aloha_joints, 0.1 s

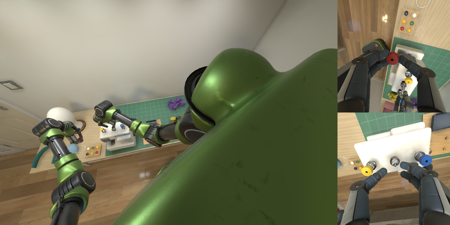R joints -12 23 80 21 -69 146, 643 -61 1065, -1 -1 -100, -71 -71 2, 28, tips 0 -23 146, 12 22 147, -12 22 147. L joints -8 38 61 13 -73 154, 704 123 1090, -17 10 -98, 82 -54 -19, 17, tips 0 17 144, 12 -17 146, -12 -16 146. Torso joints 841. Base. Camera 79 -54 1832, 33 -41 -85, -78 -62 0
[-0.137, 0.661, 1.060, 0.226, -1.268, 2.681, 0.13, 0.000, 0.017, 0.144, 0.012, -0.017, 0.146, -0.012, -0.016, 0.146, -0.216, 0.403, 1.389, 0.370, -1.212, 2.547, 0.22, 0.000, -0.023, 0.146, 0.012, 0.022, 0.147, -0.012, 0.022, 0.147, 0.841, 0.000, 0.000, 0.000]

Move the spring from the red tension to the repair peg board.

[-0.137, 0.661, 1.061, 0.226, -1.268, 2.681, 0.02, 0.000, -0.003, 0.135, 0.012, -0.001, 0.139, -0.012, -0.002, 0.140, -0.213, 0.396, 1.371, 0.375, -1.190, 2.534, 0.22, 0.000, -0.023, 0.146, 0.012, 0.022, 0.147, -0.012, 0.022, 0.147, 0.841, 0.000, 0.000, 0.000]
